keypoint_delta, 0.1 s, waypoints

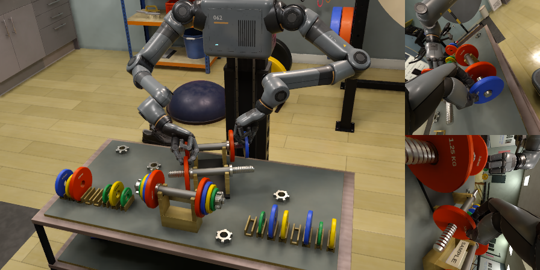R -107 817 1154, 8 64 -76, 99 0 10, 9, tips 16 35 123, 25 61 124, 6 60 125, -14 43 56. L 113 834 1290, -1 100 -9, 100 1 1, 6, tips 16 -36 123, 25 -59 125, 6 -59 124, -14 -42 57. Base. Camera 1727, -3 53 85, 100 6 0

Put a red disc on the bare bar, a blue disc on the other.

R500497502509500500492500498t501529487i499485494m500484492r500500500 L501497501494500500506500500t506463480i498522490m500517491r500501501 B500500500
